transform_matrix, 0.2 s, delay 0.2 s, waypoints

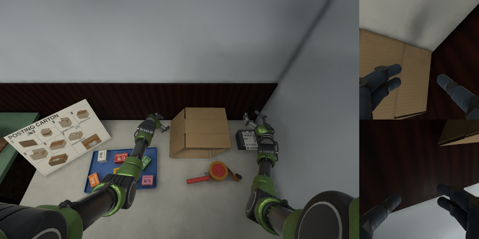R 683 -408 240, 93 36 -2, -36 93 4, 55, tips 0 -37 145, 12 35 147, -12 36 146. L 705 98 123, 43 -44 -79, 87 43 24, 55, tips 0 37 145, 12 -35 146, -12 -35 147. Base. Head 0 55. Camera 107 -1 1019, 57 0 -82, 0 -100 0
right matrix: -0.035 -0.363 0.931 0.683 0.030 0.931 0.364 -0.408 -0.999 0.041 -0.021 0.240; gripper: 0.055; thumb: 0.000 -0.037 0.145; index: 0.012 0.035 0.147; middle: -0.012 0.036 0.146
left matrix: -0.235 0.871 0.431 0.705 0.790 0.429 -0.437 0.098 -0.566 0.238 -0.789 0.123; gripper: 0.055; thumb: 0.000 0.037 0.145; index: 0.012 -0.035 0.146; middle: -0.012 -0.035 0.147
base: 0.000 0.000 0.000
head: 0.001 0.960

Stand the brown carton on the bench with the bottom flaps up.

right matrix: -0.020 -0.514 0.858 0.678 -0.493 0.751 0.439 -0.393 -0.870 -0.415 -0.268 0.210; gripper: 0.056
left matrix: -0.017 0.853 0.522 0.691 0.866 0.273 -0.418 0.098 -0.499 0.445 -0.743 0.121; middle: -0.012 -0.035 0.146
head: 0.003 0.960
